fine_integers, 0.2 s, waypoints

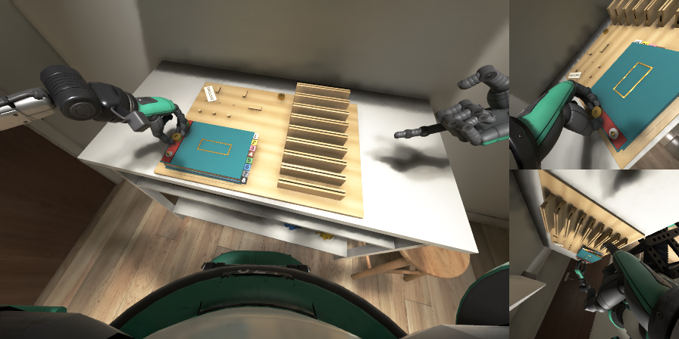R 401 -306 238, 32 91 27, -7 31 -95, 56, tips 17 21 106, 26 143 97, 6 40 64, -10 38 59, -21 38 54. L 447 222 67, 0 0 -100, -88 47 0, 21, tips 15 -28 124, 24 -64 125, 6 -64 125, -10 -40 66, -21 -39 60. Base. Head 1 52. Camera 131 2 446, 49 1 -87, 2 -100 0
40093,-30604,23840,-12553,3249,-1479,5560,1675,2117,10596,2633,14335,9681,553,4020,6390,-967,3769,5915,-2097,3755,5410,44699,22181,6710,16137,-26904,21,2147,1485,-2768,12396,2363,-6430,12536,604,-6400,12505,-991,-4015,6601,-2136,-3883,5998,0,0,0,242,9153

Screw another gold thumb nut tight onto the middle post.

40153,-30541,23805,-12572,3269,-1483,5552,1678,2113,10592,2628,14280,9678,550,3993,6457,-997,3773,5954,-2131,3769,5452,44675,22197,6634,16136,-26903,18,178,1792,-5330,11524,2199,-5080,12092,606,-5105,12024,-991,-4015,6301,-2036,-3883,5697,9,-4,-3,252,9137
